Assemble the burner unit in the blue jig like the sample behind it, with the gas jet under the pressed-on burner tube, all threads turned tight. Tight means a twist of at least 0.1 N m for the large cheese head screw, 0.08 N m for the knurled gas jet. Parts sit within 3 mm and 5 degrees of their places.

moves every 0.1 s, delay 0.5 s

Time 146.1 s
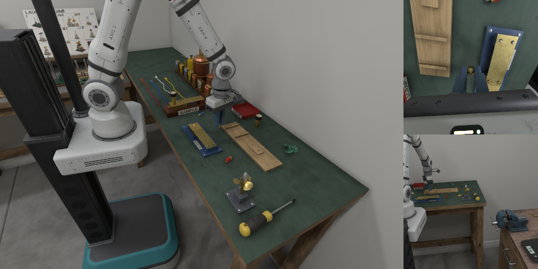C538 R520619421500600499430500429014e462488417

R495508503501495501500
R500505500500499501500
hold
R500499500
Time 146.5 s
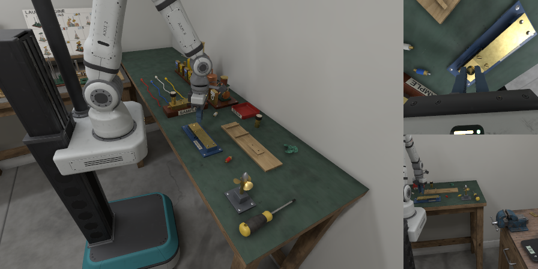C538 R501620430500600499485499401014e451484420

hold
R500500500
R500502499
R500503499
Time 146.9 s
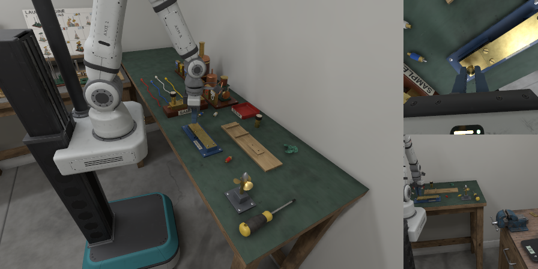C538 R497623432499600500497500400014e451484421

R500503499
R500503500
R500503500
R500504500
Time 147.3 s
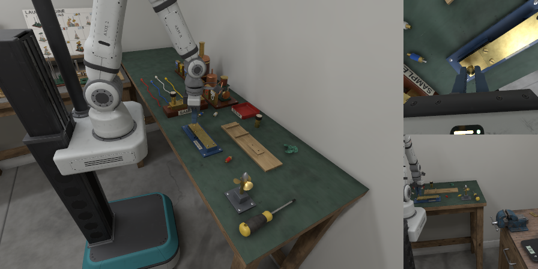C538 R497623432500600500496500400014e451484421

R500504500
R500503500
hold
hold
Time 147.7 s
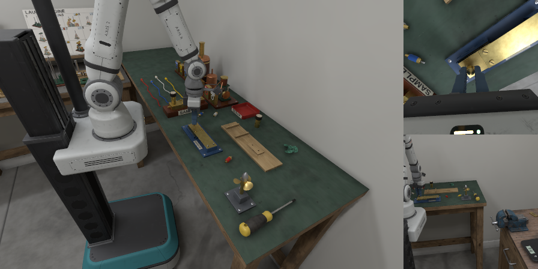C538 R497624432500600500496500400014e453485421

R500501500500525499500
R500501500500549499500
R500501500500559500500
R500501500500560500500
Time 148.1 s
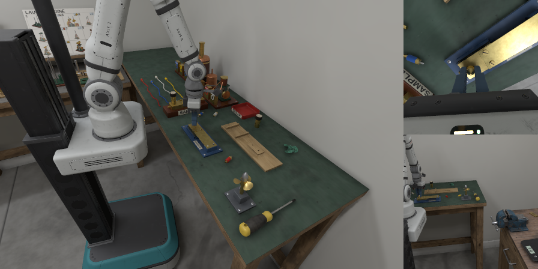C538 R497625432500600500496500400014e454485422

R500501500500560500500
R500501500500560500500
R500501500500560500500
R500501500500560500500
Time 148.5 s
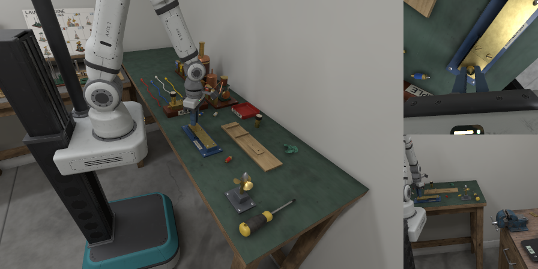C538 R497625432500600500453500412014e454485422

R500501500501561500500
R500501500500561500500
R500501500500560500500
R501501500500560500500
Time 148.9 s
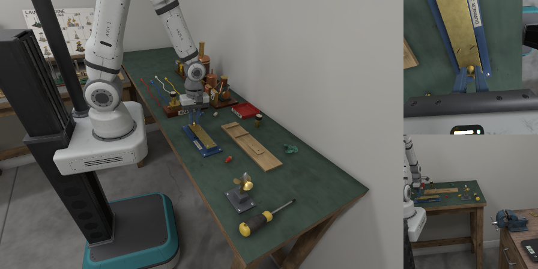C538 R497625432500600500402500480014e454485422

R501501500500560500500
R501501500500560500500
R501501500500560500500
R501500500500560500500
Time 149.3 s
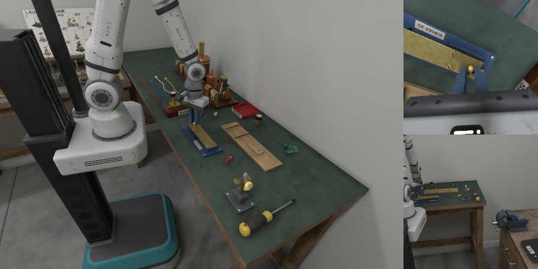C538 R497625432500600500423500564014e454485422

R501500500500561499500
R501500500500561499500
R501500500500560500500
R500500500500559500500
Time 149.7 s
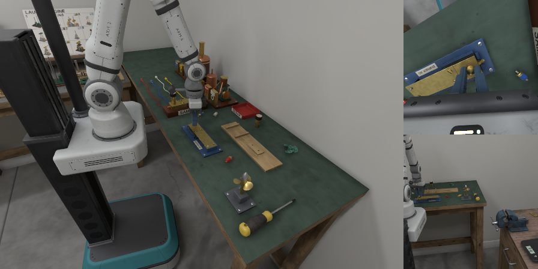C538 R497625432500600500500500600014e454485422

R500500500500559499500
R500500500500560500500
R500500500500560500500
R500500500500559499500
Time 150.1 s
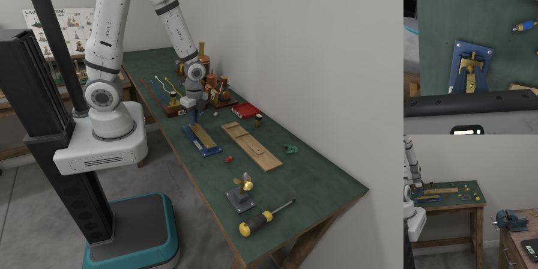C538 R497625432500600500578500563014e454485422

R500500500500559500500
R500500500500557500510
R500500500500540500506
R500500500500520500500
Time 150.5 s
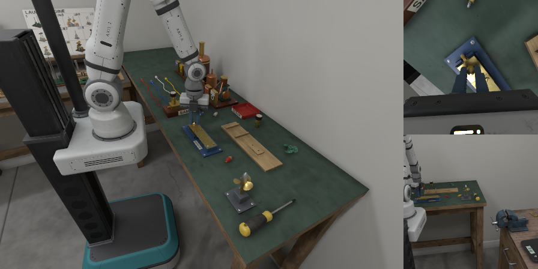C538 R497625432500600500598500480014e454485422

R500500500500507500500
hold
hold
hold
